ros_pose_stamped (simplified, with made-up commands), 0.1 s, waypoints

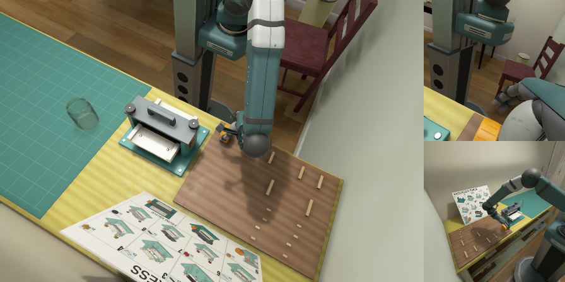R 236 -376 81, -42 0 -91, -1 100 1, 79, tips 15 -1 124, 21 94 125, 4 94 125. Base. Camera 323 -801 790, -14 44 -89, 88 46 9
pose: {position: {x: 0.2361, y: -0.3763, z: 0.0808}, orientation: {x: 0.005, y: -0.976, z: -0.003, w: 0.217}}
gripper: {position: 0.0795}
thumb: {thumb_x: 0.0149, thumb_y: -0.0007, thumb_z: 0.1241}
index: {index_x: 0.0210, index_y: 0.0940, index_z: 0.1254}
middle: {middle_x: 0.0044, middle_y: 0.0935, middle_z: 0.1254}
base: {forward: 0.0000, left: 0.0000, turn_left: 0.000}

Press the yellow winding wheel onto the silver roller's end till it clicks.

pose: {position: {x: 0.2354, y: -0.3782, z: 0.0727}, orientation: {x: 0.004, y: -0.976, z: 0.000, w: 0.216}}
gripper: {position: 0.0792}
thumb: {thumb_x: 0.0154, thumb_y: -0.0001, thumb_z: 0.1249}
index: {index_x: 0.0211, index_y: 0.0938, index_z: 0.1258}
middle: {middle_x: 0.0044, middle_y: 0.0937, middle_z: 0.1254}
base: {forward: -0.0002, left: 0.0000, turn_left: -0.001}
